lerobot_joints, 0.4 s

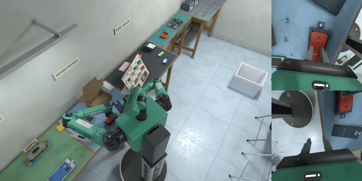R joints 57 34 -80 134 65 -102 -11, 353 -93 119, 0 0 -100, 96 27 0, 42. L joints 85 26 -116 113 -108 66 18, 452 72 37, 2 0 -100, -96 -27 -2, 26. Torso joints 734. Base. Camera -413 391 1622, 49 -37 -79, -62 -78 -2
{"right_j1.pos": 57.5, "right_j2.pos": 33.7, "right_j3.pos": -79.6, "right_j4.pos": 133.7, "right_j5.pos": 64.5, "right_j6.pos": -102.2, "right_j7.pos": -11.1, "right_grip.pos": 38, "left_j1.pos": 85.1, "left_j2.pos": 25.9, "left_j3.pos": -116.2, "left_j4.pos": 113.1, "left_j5.pos": -107.5, "left_j6.pos": 66.1, "left_j7.pos": 18.1, "left_grip.pos": 23, "t1.pos": 734.2, "forward.pos": 0.0, "left.pos": 0.0, "turn_left.pos": 0.0}

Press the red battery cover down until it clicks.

{"right_j1.pos": 57.5, "right_j2.pos": 33.7, "right_j3.pos": -79.5, "right_j4.pos": 133.6, "right_j5.pos": 64.6, "right_j6.pos": -102.1, "right_j7.pos": -11.3, "right_grip.pos": 38, "left_j1.pos": 84.2, "left_j2.pos": 25.5, "left_j3.pos": -116.6, "left_j4.pos": 112.1, "left_j5.pos": -108.2, "left_j6.pos": 65.6, "left_j7.pos": 17.9, "left_grip.pos": 23, "t1.pos": 734.1, "forward.pos": 0.2, "left.pos": -0.1, "turn_left.pos": 0.0}
